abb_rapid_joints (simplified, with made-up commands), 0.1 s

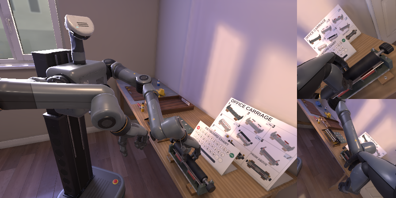R joints 48 111 -42 130 128 -50 -32, 460 -263 238, 0 -1 -100, 49 87 -1, 47, tips 17 15 123, 26 79 124, 6 79 124, -13 40 66. L joints 86 4 -90 52 58 -85 110, 671 -82 92, -1 3 -100, -78 -63 -1, 30, tips 17 -25 123, 26 -72 125, 6 -72 125, -14 -43 56. Torso joints 636. Base. Camera 623 -660 630, -25 88 -41, 95 29 5
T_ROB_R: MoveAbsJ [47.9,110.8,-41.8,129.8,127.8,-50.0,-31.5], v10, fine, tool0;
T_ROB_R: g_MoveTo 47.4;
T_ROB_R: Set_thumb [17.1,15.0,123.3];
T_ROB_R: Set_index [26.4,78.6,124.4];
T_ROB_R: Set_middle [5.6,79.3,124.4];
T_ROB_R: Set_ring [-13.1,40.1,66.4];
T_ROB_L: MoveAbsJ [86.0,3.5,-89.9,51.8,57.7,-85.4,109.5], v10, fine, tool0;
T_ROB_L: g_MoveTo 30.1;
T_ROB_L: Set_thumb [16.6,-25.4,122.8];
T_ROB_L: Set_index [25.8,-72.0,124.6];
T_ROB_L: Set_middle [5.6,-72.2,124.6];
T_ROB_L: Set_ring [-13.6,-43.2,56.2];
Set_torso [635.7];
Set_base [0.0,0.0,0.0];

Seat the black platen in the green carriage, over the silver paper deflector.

T_ROB_R: MoveAbsJ [47.9,111.0,-41.8,129.9,127.9,-49.9,-31.6], v10, fine, tool0;
T_ROB_R: g_MoveTo 47.5;
T_ROB_R: Set_thumb [17.2,14.8,123.3];
T_ROB_R: Set_index [26.0,78.8,124.4];
T_ROB_R: Set_middle [5.6,79.2,124.3];
T_ROB_R: Set_ring [-13.2,40.2,65.9];
T_ROB_L: MoveAbsJ [85.7,3.0,-90.1,51.1,57.4,-85.1,109.5], v30, fine, tool0;
T_ROB_L: g_MoveTo 15.5;
T_ROB_L: Set_thumb [19.5,-50.2,114.2];
T_ROB_L: Set_index [25.0,-57.8,121.2];
T_ROB_L: Set_middle [5.6,-59.9,120.5];
T_ROB_L: Set_ring [-13.4,-43.3,56.2];
